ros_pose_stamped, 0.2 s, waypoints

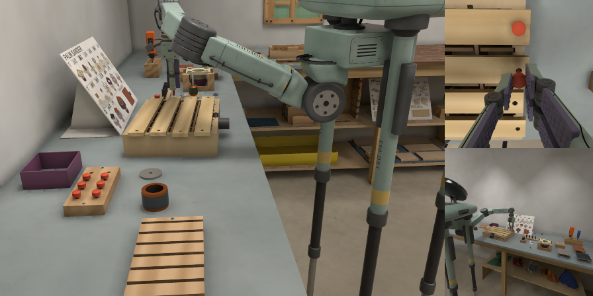R 525 -463 128, 0 -1 -100, -32 -95 1, 16. Base. Camera 794 921 455, -28 -88 -38, -95 31 -1
pose: {position: {x: 0.5253, y: -0.4626, z: 0.1278}, orientation: {x: 0.986, y: -0.164, z: 0.001, w: 0.005}}
gripper: {position: 0.0156}
base: {forward: 0.0000, left: 0.0000, turn_left: 0.000}

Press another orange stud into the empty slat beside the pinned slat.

pose: {position: {x: 0.5247, y: -0.4624, z: 0.1207}, orientation: {x: 0.986, y: -0.164, z: 0.001, w: -0.001}}
gripper: {position: 0.0000}
base: {forward: -0.0001, left: 0.0007, turn_left: 0.000}
